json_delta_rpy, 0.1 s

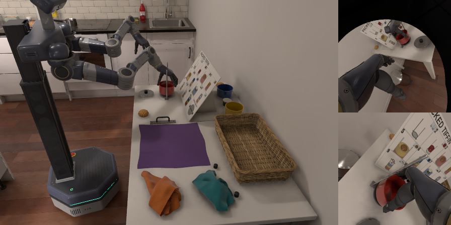R 660 -78 912, -2 -8 -100, 94 -34 0, 96, tips 15 -13 123, 21 103 125, 4 100 126, -12 100 122, -28 96 106. L 559 222 1023, 0 0 -100, -58 82 0, 96, tips 15 12 123, 21 -106 124, 4 -106 125, -13 -107 122, -28 -104 102. Base. Camera 245 -1392 1604, 26 79 -55, 95 -31 0

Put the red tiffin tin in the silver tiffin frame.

{"right": {"position": {"x": 0.7, "y": 0.0, "z": -1.1}, "grip": 0.88}}
